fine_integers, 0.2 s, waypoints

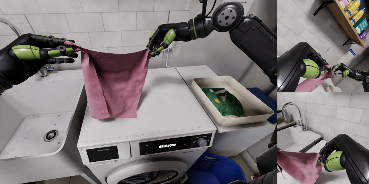R 477 -196 1139, 2 67 -75, 96 19 19, 0, tips 15 44 122, 21 55 125, 4 54 124, -12 51 122, -28 53 109. L 420 40 1210, 1 -100 -3, -98 0 -22, 0, tips 10 -41 125, 21 -49 125, 4 -51 127, -13 -47 122, -28 -49 110. Base. Head -18 42. Camera 101 -27 1318, 71 -23 -67, -31 -95 0
47670,-19649,113946,-15774,-20650,-8042,0,1504,4422,12224,2073,5536,12497,421,5383,12389,-1231,5089,12169,-2783,5291,10887,41997,4047,121005,11239,-13940,13544,0,1017,-4052,12450,2084,-4900,12521,378,-5148,12677,-1252,-4709,12195,-2795,-4897,10953,0,0,0,-3152,7319

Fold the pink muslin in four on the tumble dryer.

47674,-19657,113893,-15774,-20647,-8042,0,1627,5139,11961,2022,4806,12210,431,5238,12322,-1232,5083,12170,-2771,5313,10887,41492,3884,120441,10801,-14678,13841,0,1644,-5816,11840,2058,-4076,12203,453,-4366,12292,-1252,-4702,12195,-2786,-4894,10953,8,-4,1,-3154,7321
